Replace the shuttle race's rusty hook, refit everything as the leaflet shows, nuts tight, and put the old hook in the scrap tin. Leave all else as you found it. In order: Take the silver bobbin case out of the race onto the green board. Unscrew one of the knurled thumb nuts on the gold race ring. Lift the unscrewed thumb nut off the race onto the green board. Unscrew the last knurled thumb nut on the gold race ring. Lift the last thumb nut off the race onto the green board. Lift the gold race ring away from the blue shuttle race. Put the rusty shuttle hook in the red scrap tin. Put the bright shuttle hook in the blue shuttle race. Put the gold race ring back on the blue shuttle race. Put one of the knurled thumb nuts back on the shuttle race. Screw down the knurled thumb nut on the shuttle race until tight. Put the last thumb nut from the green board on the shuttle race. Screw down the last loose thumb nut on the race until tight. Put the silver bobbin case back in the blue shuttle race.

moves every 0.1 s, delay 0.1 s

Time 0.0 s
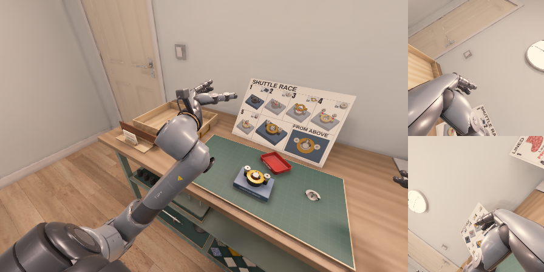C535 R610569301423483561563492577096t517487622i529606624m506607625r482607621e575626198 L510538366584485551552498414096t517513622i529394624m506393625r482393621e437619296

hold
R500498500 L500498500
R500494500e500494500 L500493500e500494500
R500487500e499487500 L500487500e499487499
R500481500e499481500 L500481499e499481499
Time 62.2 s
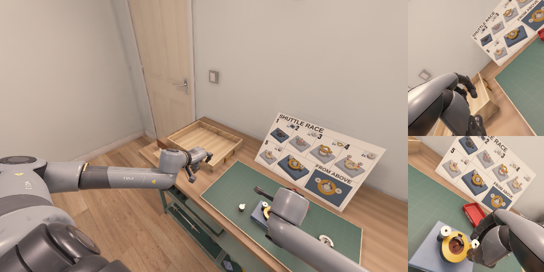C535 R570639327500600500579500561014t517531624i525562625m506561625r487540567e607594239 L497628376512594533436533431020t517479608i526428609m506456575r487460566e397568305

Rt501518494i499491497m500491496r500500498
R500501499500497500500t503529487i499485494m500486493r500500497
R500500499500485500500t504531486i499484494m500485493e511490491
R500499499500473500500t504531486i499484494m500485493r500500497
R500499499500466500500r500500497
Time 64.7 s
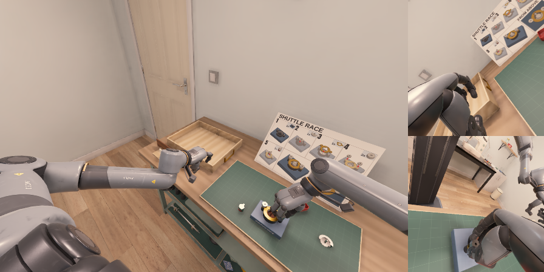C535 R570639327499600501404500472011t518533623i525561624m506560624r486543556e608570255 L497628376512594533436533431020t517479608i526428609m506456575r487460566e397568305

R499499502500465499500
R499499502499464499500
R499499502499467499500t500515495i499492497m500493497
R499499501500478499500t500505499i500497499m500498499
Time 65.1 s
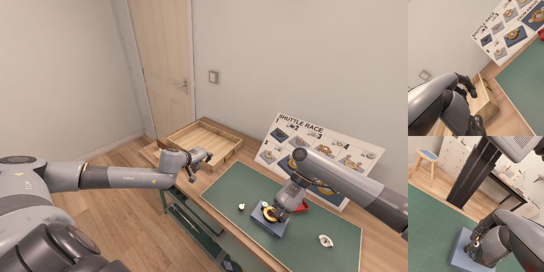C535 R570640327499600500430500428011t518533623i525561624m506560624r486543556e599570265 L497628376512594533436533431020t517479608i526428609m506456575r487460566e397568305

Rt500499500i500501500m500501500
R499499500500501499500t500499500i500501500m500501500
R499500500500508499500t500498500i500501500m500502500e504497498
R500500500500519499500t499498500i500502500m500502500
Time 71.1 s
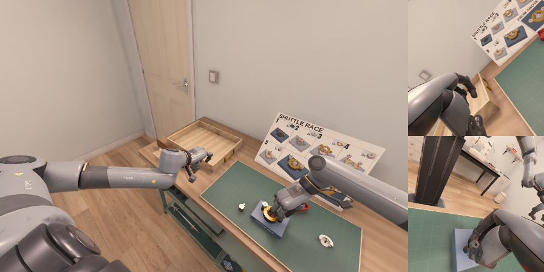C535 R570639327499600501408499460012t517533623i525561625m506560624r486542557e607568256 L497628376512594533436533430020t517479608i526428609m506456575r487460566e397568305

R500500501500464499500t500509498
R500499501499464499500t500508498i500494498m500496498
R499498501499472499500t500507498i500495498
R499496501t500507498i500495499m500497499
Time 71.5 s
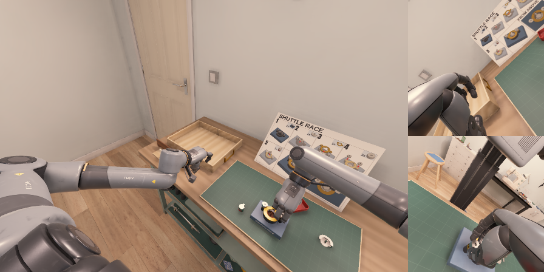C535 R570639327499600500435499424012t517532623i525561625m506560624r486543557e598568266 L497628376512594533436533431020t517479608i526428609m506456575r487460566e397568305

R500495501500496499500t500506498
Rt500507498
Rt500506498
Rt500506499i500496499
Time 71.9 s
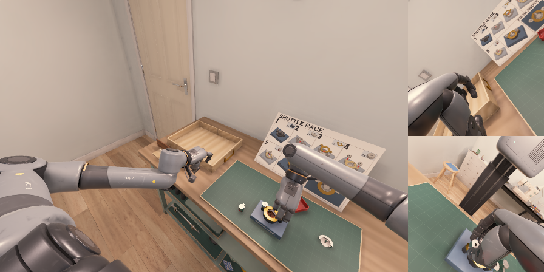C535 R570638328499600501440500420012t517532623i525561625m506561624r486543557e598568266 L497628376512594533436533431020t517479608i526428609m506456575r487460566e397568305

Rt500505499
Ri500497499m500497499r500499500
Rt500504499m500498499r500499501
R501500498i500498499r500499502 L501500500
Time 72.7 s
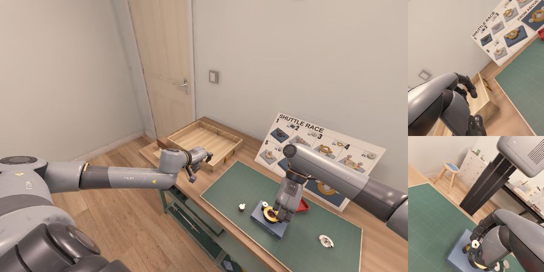C535 R570638327500600500440500420014t517531623i525560624m506561624r487541559e598568266 L497628376512594533436533430020t517479608i526428609m506456575r487460566e397568305

R500499500t501513497i500494499m500494498r500501499
R500496500t501511497r500501498
R500493500501502500500t501508497i500495498m500495498
R500489499503508500500t501505498i500496498m500497498r500501498 L500500499
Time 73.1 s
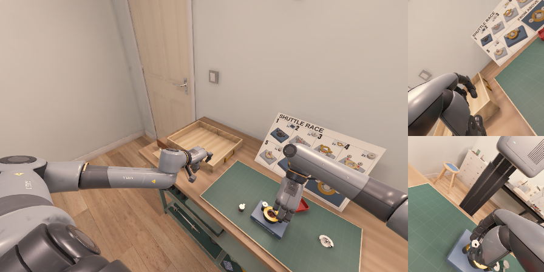C535 R570637327500600500440500420012t517532623i525560625m506561624r487542558e599567265 L497628376512594533436533431020t517479608i526428609m506456575r487460566e397568305

R499486498505514500500t501503499i500498499m500498499e520490482
R497487495506517500500t501505499m500498499r500500501e523490478
R494491492506518500500t501509498i500496499m500496499e523492475
R492494489506518501500t501514496i499493498m500494498e523495471
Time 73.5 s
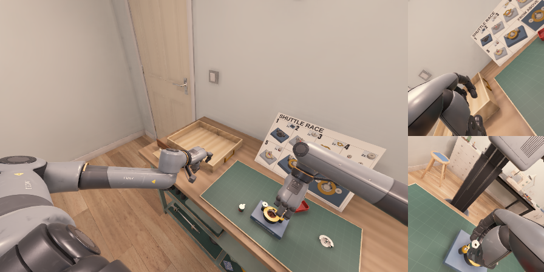C535 R569632326501600508425506434013t517531623i525561625m506560624r486543557e608564257 L497628376512594533436533431020t517479608i526428609m506456575r487460566e397568305

R491495488506519502500t501513497r500500499e521495472
R490497487505519503500t501511497
R489497486504519503500t501509498i500494499m500495498
R489498486503518503500t500507498i500495499m500496498
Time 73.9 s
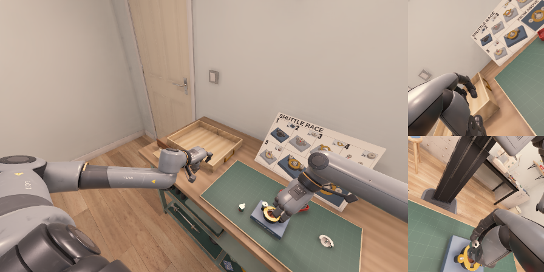C535 R565630321502599516409509459012t517532623i525560625m506560624r486543557e617561245 L497628376512594533436533431020t517479608i526428609m506456575r487460566e397568305

R489499487502518504500t500505499i500496499m500497499
R489500487500519504500t500503499i500497499m500498499r500500501
R489501487499519504500t500502499i500498499r500499502
R489502488497518504500i500499499m500499499r500499503
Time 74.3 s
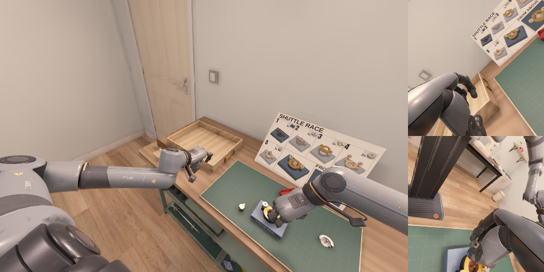C535 R561629316502599517401505486013t517531624i525560625m506560624r486542557e621561235 L497628376512594533436533431020t517479608i526428609m506456575r487460566e397568305

R490503488497518504500t500502500m500499500r500499503
R491504490497519503500t500505499i500498500m500498500r500499503e504494487
R492507491496519503500t501509498i500496499m500496499r500500501 L500500500
R494508493496518503500t501512497i500495499m500495498r500501498
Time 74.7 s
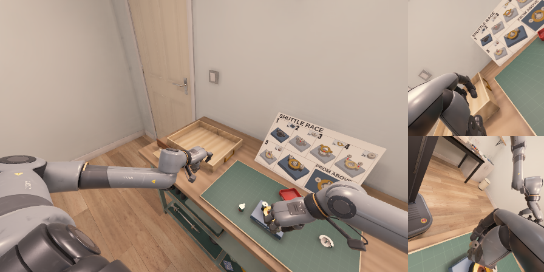C535 R556632310501599511402500517013t517531623i525560625m506561625r487541561e623559229 L497628376512594533436533431020t517479608i526428609m506456575r487460566e397568305

R495511494497518503500t501508498i500496499m500496498
R497512496498518502500t501505499i500497499m500497499r500501497
R498514497498519501500t500503499i500497499m500498499r500500499
R498515498497519501500t500502499i500498499r500500501
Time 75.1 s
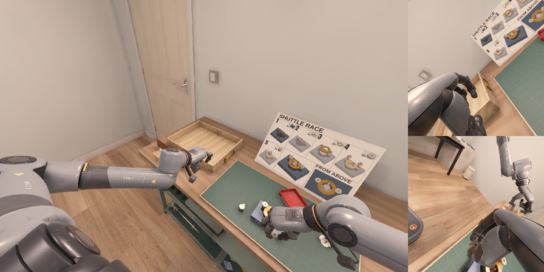C535 R555637309501600506410498544013t517531624i525560625m506561625r487542558e623561226 L497628376512594533436533431020t517479608i526428609m506456575r487460566e397568305

R498516499497519502500m500499499r500499502
R499517499498519501500t500502500i500499500r500499503
R500517499498518501500t500506499i500498500m500498499
R500517499498518501500t501510498i500496499m500496499r500501500
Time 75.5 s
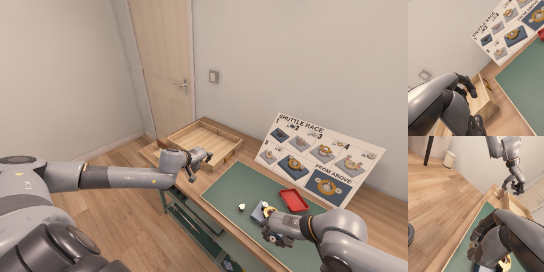C535 R555643308500600502424499565014t517530624i525561625m506561624r487541560e623567223 L497628376512594533436533431020t517479608i526428609m506456575r487460566e397568305

R500516500498517500500t501510497i500495498m500495498r500501498
R500512500499511500500t501507498i500496499m500496499
R499509500t500504499i500497499m500497499r500500498
R500508500t500503499i500498499r500500499
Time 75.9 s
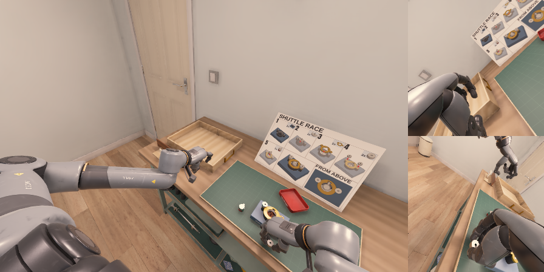C535 R555649308499600500438500579013t517532623i525560625m506561624r487542559e622575220 L497628376512594533436533431020t517479608i526428609m506456575r487460566e397568305

R500507499i500498499m500498499r500500501
Rt500503499r500499502
R500501500t500506499
Rt501509498i500496499m500496498r500500499
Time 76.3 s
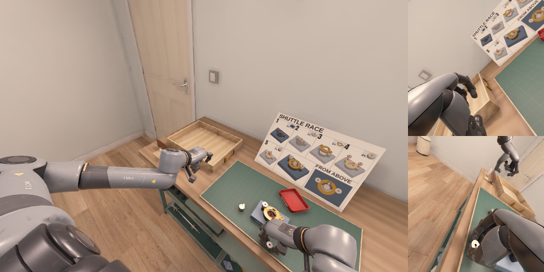C535 R555652308500600500438499579013t517531623i525560624m506560624r487541560e622576220 L497628376512594533436533431020t517479608i526428609m506456575r487460566e397568305

Rt501511497i500495499m500495498
Rt501508498i500496499m500496499
R500500500500501499500t500502500i500499500m500499500r500500501
R500500500500502499500t500499500i500501500m500501500
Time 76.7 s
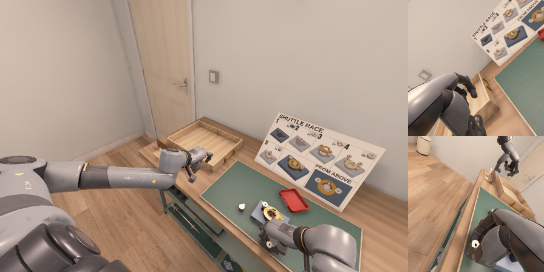C535 R555652308500600500438499579012t517532623i525560625m506560624r487542559e621576220 L497628376512594533436533431020t517479608i526428609m506456575r487460566e397568305

Rt500498500i500502500m500502500
R500500500t500498500i500502500m500502500
R500495500t500497500i500503500m500503500
R500488500500501501500t500494500i501507500m500506500r500499501
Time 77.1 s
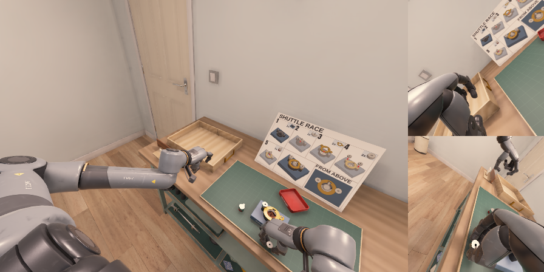C535 R555651308500600500440500580017t517529624i525562625m506563624r487542560e622576220 L497628376512594533436533431020t517479608i526428609m506456575r487460566e397568305

R500483500501507500500i501507500m500507500r500499504
R500481499502513500500r500499505e501501489
R499481498503517500500r500499505
R499480500504518500500i500501500
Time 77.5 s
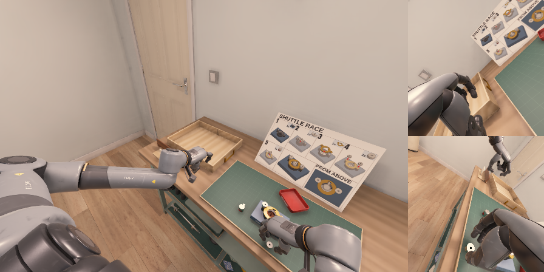C535 R555644308500600503451498587029t517524624i526569625m506569624r487540564e622577216 L497628376512594533436533431020t517479608i526428609m506456575r487460566e397568305

R500481501504517500500
R500482502503517500500r500500501
R500483504504518501500
R500485506505517501500
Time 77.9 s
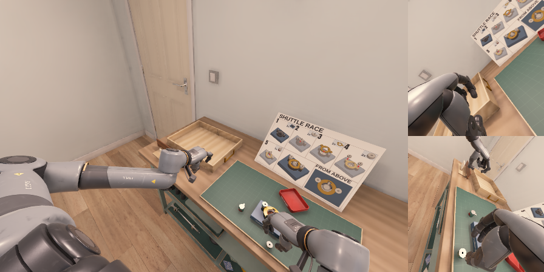C535 R555636309500600508476492597030t517523624i526570625m506570624r487540566e620582213 L497628376512594533436533431020t517479608i526428609m506456575r487460566e397568305

R501487509505517501500
R501489511505517501500
R501492514505517502500e492516511
R501494516505517502500e491516514
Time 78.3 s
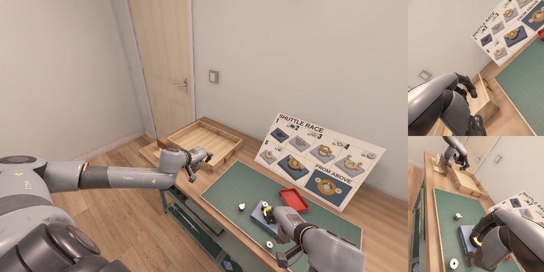C535 R556630313501599516502484599030t517523624i526570625m506570624r487540567e617589215 L497628376512594533436533431020t517479608i526428609m506456575r487460566e397568305

R502496518505517502500
R502497520504517502500
R502498521502517503500
R503498521500517503500
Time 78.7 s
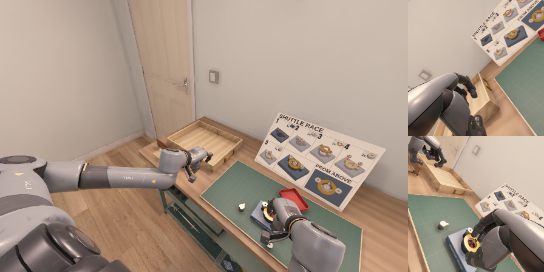C535 R556628323501598521531479593030t517523624i526570625m506570624r487540567e612596223 L497628376512594533436533431020t517479608i526428609m506456575r487460566e397568305

R503499521499517503500
R503500521498518503500e484508529
R503501521496518503500
R503501520494517502500
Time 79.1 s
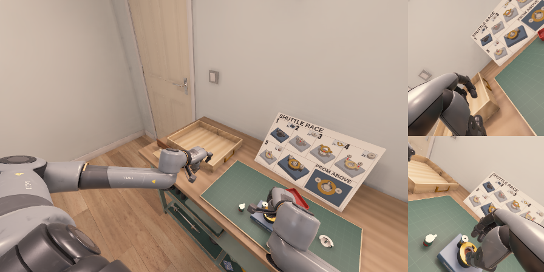C535 R558628331501598517555485582030t517523624i526570625m506570624r487540567e604600235 L497628376512594533436533431020t517479608i526428609m506456575r487460566e397568305

R502503519493516502500
R502504517493516502500
R502508511492515501500
R501510506491513501500
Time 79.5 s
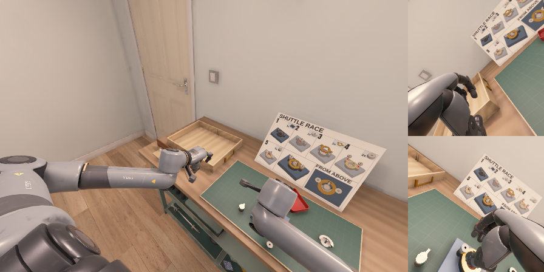C535 R558631338500600506573496568030t517523624i526570625m506570624r487540567e595602246 L497628376512594533436533430020t517479608i526428609m506456575r487460566e397568305

R500507503494508500500
hold
R500500499500500500500
hold
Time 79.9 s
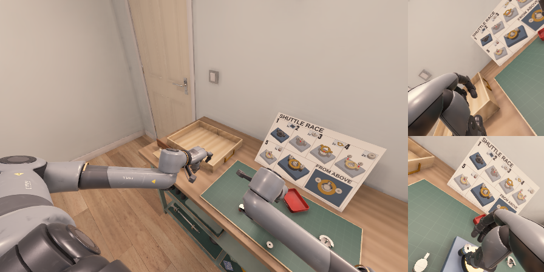C535 R558632338500600500578500563030t517523624i526570625m506570624r487540567e592602249 L497628376512594533436533431020t517479608i526428609m506456575r487460566e397568305

R500501500
R500509500500501500500
R499517500
R499518500500501500500e499502498
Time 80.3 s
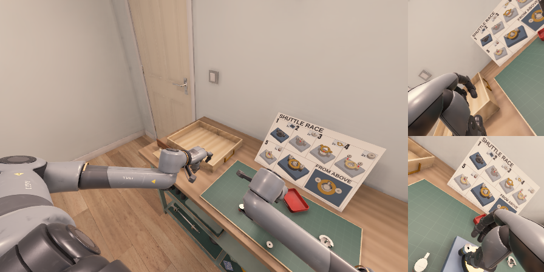C535 R558635338500600500578500562030t517523624i526570625m506570624r487540567e592603249 L497628376512594533436533431020t517479608i526428609m506456575r487460566e397568305

R500514500t500503500i500497500m500498500
R501508500t500508500i499491500m500492500
R500503499500498500500t500504500i500496500m500497500
Rt501512497i500494498m500495498r500500499
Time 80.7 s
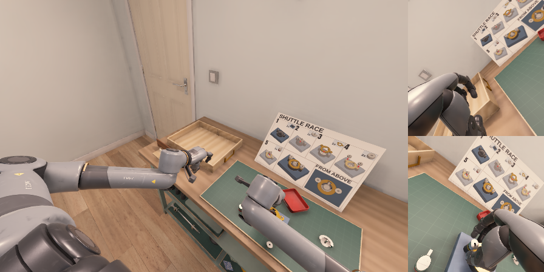C535 R558640338500600500579500562021t517528624i525565625m506566625r487540567e592604248 L497628376512594533436533431020t517479608i526428609m506456575r487460566e397568305

Rt500501500i500497500m500498500r500501500
Rt499502500i500496500m500496500
Rt499496501i500502500m500497501r500500501
Rm500496500
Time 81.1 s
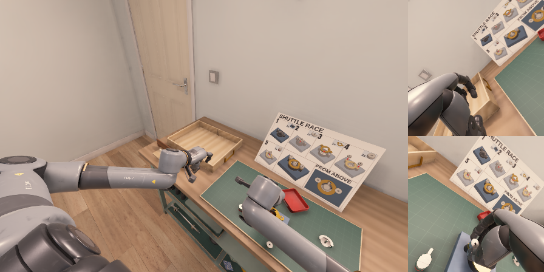C535 R558640338500600500578500563016t517530623i525563625m506561624r487541567e592603248 L497628376512594533436533431020t517479608i526428609m506456575r487460566e397568305

Rt501514496i499491498m500495498r500500499
Rt504531488i498482495m500488494r500500497
R499500501t506541479i498476491m500483490
Rt505533484i498481492m500487492r500500497
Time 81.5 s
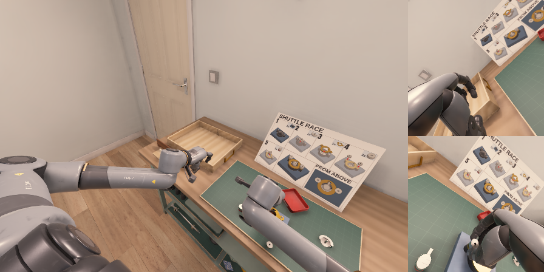C535 R558640338500600500578500563011t517533623i525562625m506559623r487541565e592603248 L497628376512594533436533431020t517479608i526428609m506456575r487460566e397568305

Rt504528489i499483494m500489495r500500497
Rt505530487i498481493m500488494r500500497
Rt504527489i499483494m500489495r500500497
R500499500500492500500t505528488r500500497
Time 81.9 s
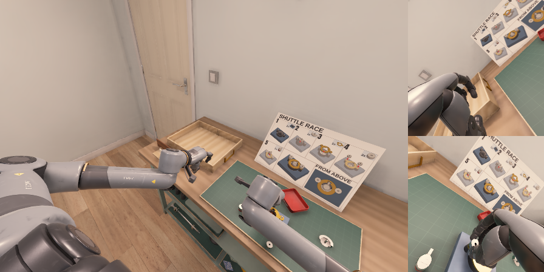C535 R558640338500600500578500563010t516533623i525561625m506558623r487541561e592604248 L497628376512594533436533431020t517479608i526428609m506456575r487460566e397568305

R499500500500479501500
R499500500500469501500t504524490i499485494m500490495r500501497
R499500499500465501500t503518494i499488496m500493497e526486482
R499500499500464500500t504520493i499487495
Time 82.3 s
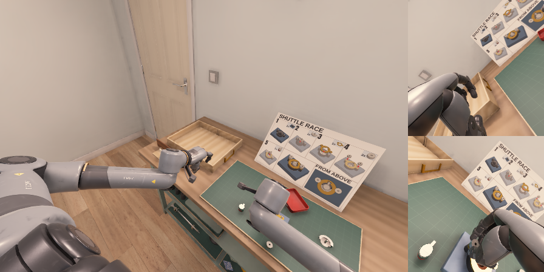C535 R558640338500600500553500585010t516533623i525561625m506559623r487541558e600600242 L497628376512594533436533431020t517479608i526428609m506456575r487460566e397568305

R499500499500465500500t504522492i499486495m500492496r500501499
R498500499500465501500t504523491i499485495m500491496
R498500499500466501500t504524490i499484494r500501499
R499500499500465501500t504526489m500489495
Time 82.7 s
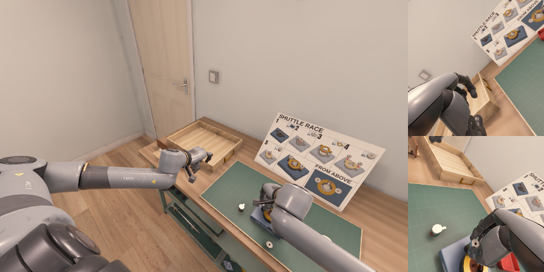C535 R558640338500600500503500600010t516533623i525561625m506559624r486542557e609593237 L497628376512594533436533431020t517479608i526428609m506456575r487460566e397568305

R499500499500466501500i499483494
R499499499500466501500
R499499500500466500500
R500500500500465500500
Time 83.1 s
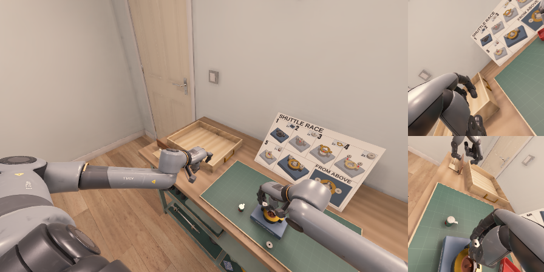C535 R558640338500600500453500588010t516534623i525561625m506559624r486543556e613583238 L497628376512594533436533431020t517479608i526428609m506456575r487460566e397568305

R500500500500465500500t505525490i499484494m500490496
R500500500500466500500t505524491i499485494m500491496
R500500500500466500500
R499500500500465500500t504523491m500492496
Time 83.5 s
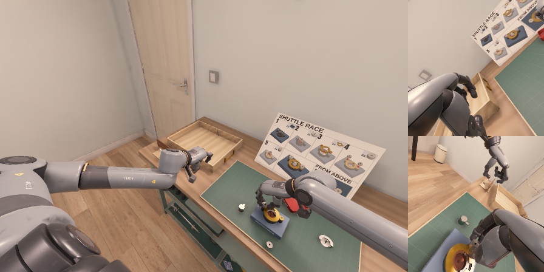C535 R558640338500600501416500554010t517533623i525561625m506559624r486543556e612578246 L497628376512594533436533431020t517479608i526428609m506456575r487460566e397568305

R499499500499465500500t503522492i499486495
R500499500499465500500m500493497 L500500500
R499500501500465500500
R499499501500465499500
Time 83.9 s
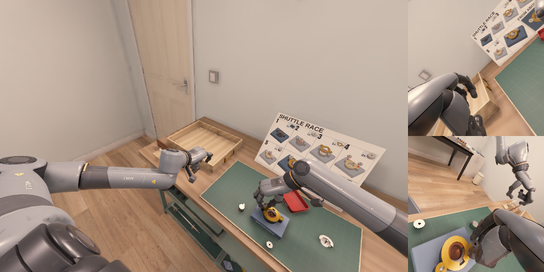C535 R557640338499600500400499504011t517533623i525561625m506558624r486543556e603578257 L497628376512594533436533430020t517479608i526428609m506456575r487460566e397568305

R500499501500465499500
R500500501500465499500e471490528
R500499501500465499500
R500499501500465499500
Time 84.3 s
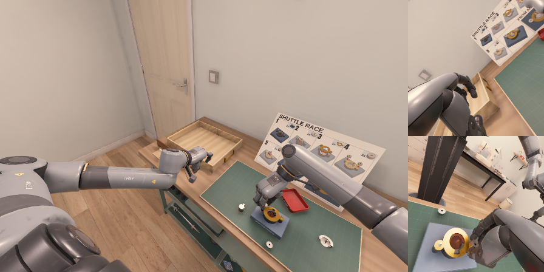C535 R557640338499600500414499448011t517533623i525561625m506558624r486543556e591575269 L497628376512594533436533430020t517479608i526428609m506456575r487460566e397568305

R500499501500465499500
R500499501501472499500
R500499501501486499500
hold
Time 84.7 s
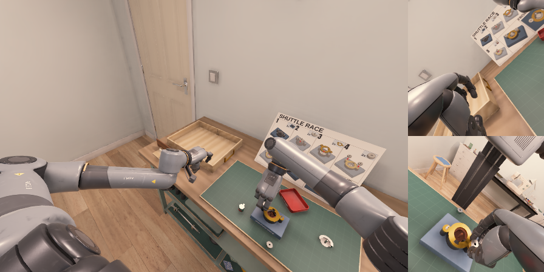C535 R557640338498600500439499421010t517533623i525561625m506558624r486543556e580573275 L497628376512594533436533430020t517479608i526428609m506456575r487460566e397568305

hold
hold
R500499501500499499500t501511497i499492498m500497499 L499500500
Rt500499500i500499500m500499500
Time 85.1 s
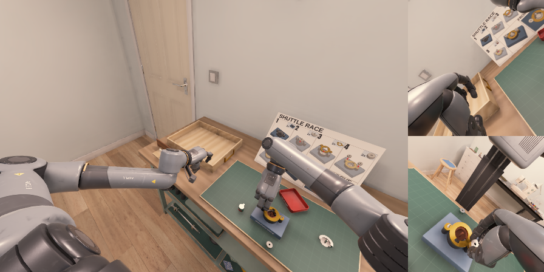C535 R557640338499600500440499420011t518533623i525562625m506559624r486543556e580573276 L497628376512594533436533431020t517479608i526428609m506456575r487460566e397568305

R501499500500503499500i500501500m500501500
R502500498500509499500t500499500i500501500m500502500
R502500498500520500500t500499499i500502499m500502499
R501500498500529500500t500498500i500502500m500503500e530504482
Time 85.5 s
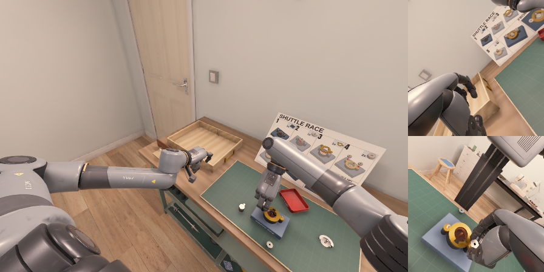C535 R557640338500600500429500429016t518530623i525563625m506561624r486543556e585574273 L497628376512594533436533431020t517479608i526428609m506456575r487460566e397568305

R501500499500534500500t500492500i501508500m500510500r500499504
R502501498500535500500t499492500i501506500r500499505 L501500499
R501501498500535501500t499495500r500500506e532506473
R500500499500535501500r500499506
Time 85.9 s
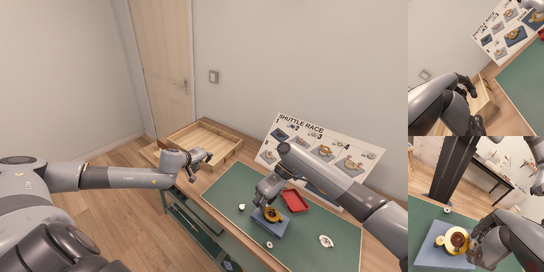C535 R558640338500600500406500466030t517523623i526570625m506569624r487542560e598577263 L497628376512594533436533431020t517479608i526428609m506456575r487460566e397569305

R500500500500534501500m500500501r500499505 L499499500
R500500499500535500500
R500500499500535500500r500499502
R500500499501535500500e520497474
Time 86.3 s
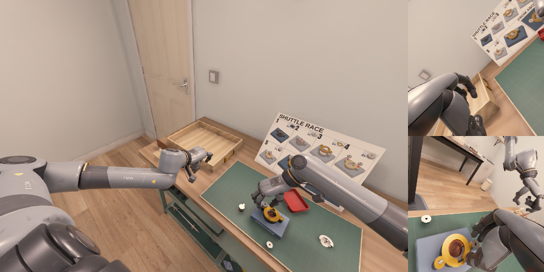C535 R558640338500600500403500523031t517523623i526570625m506570625r487541566e608578252 L497628376512594533436533431020t517479608i526428609m506456575r487460566e397568305

R500501499501534500500
R500501499500534501500
R499501499500533501500
R499500499501533500500
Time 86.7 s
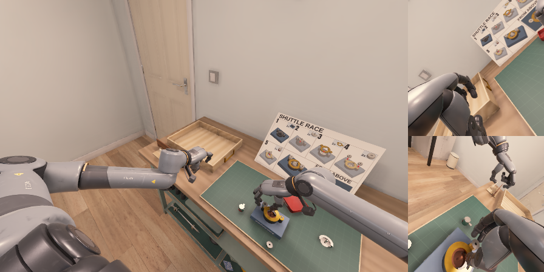C535 R558640338500600499422500563031t517523623i526570625m506570625r487540567e614577243 L497628376512594533436533431020t517479608i526428609m506456575r487460566e397568305

R498500499501534500500
R498500499500534500500
R499501500500534500500
R499501501500534500500
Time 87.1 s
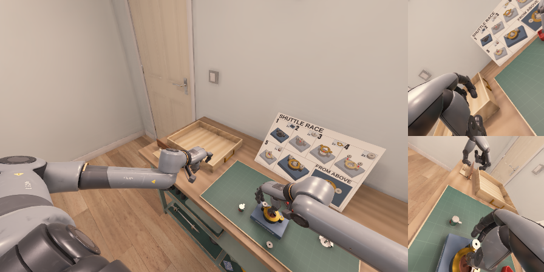C535 R557640338500600500463500593031t517523623i526570625m506570625r487540567e614584238 L497628376512594533436533431020t517479608i526428609m506456575r487460566e397568305

R499501501500534499500
R500500500500535499500e486520506
R500500500500535499500
R500501501499534499500
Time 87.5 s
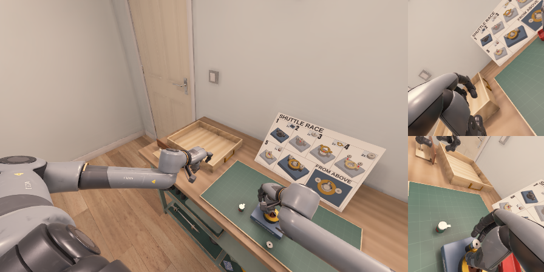C535 R557640338499600501513499599031t517523623i526570625m506570625r487540567e608592239 L497628376512594533436533431020t517479608i526428609m506456575r487460566e397568305

R500501501499535499500
R501501501500535499500e477514519
R501500501500535499500
R501500501499532499500t500502501i500496500m500496500
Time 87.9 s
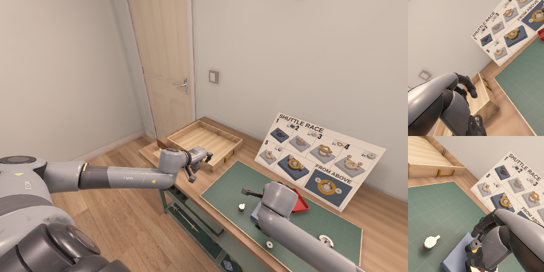C535 R558640338499600501560500580031t517523623i526570625m506570625r487540567e599599246 L497628376512594533436533430020t517479608i526428609m506456575r487460566e397568305

R500500500499521499500t500508501i499494500m500494500
R500501500499509499500t500511500i499494500m500494500
R501500499499503499500t500506500i499494500m500494500
R501500499t501505499i500496499m500497499
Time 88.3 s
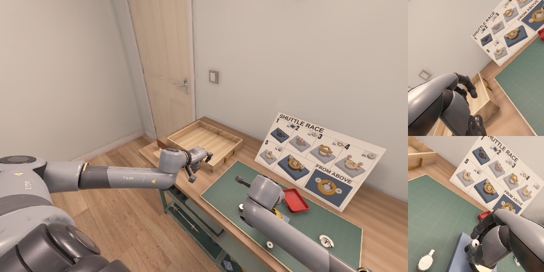C535 R558640338499600501579500561016t517531624i525564625m506563625r487540567e594601249 L497628376512594533436533431020t517479608i526428609m506456575r487460566e397568305

Rt502515495i499491497m500492497r500501498
Rt503525490i499488495m500489494r500500497
R500500500500497500500t502525490i499488496m500489495
R500499500500485500500t502526489i499487495m500489495r500500497
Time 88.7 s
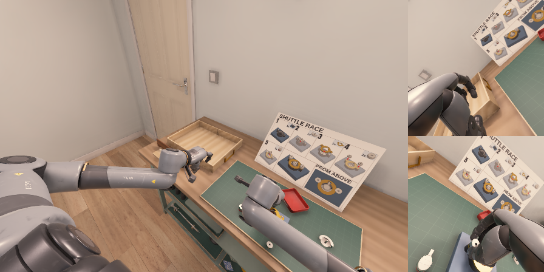C535 R558640338500600500576500565011t517534623i525561624m506561624r487540564e594601249 L497628376512594533436533431020t517479608i526428609m506456575r487460566e397568305

R500499499500473500500t503526489i499486495m500488495r500500497e523488486
R500499499500466501500r500500497
R500499499500465501500t503524490i499487496m500489495r500500497
R500500499500465501500t503522491i499488496
